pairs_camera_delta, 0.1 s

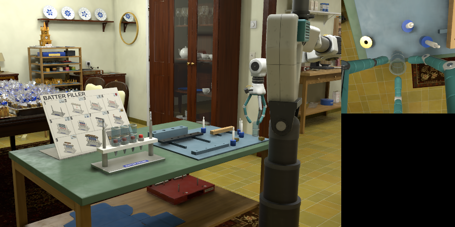R 446 42 2009, -1 98 19, -8 -19 98, 46, tips 0 -29 199, 25 15 199, -25 15 200. Base. Camera 507, 0 -98 -19

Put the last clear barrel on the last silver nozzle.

position x=+0 y=+14 z=+3 grip=-1 thumb thumb_x=+0 thumb_y=+1 thumb_z=+0 index index_x=+0 index_y=+0 index_z=+0 middle middle_x=+0 middle_y=+0 middle_z=+0 | base forward=+0 left=+0 turn_left=+0.0
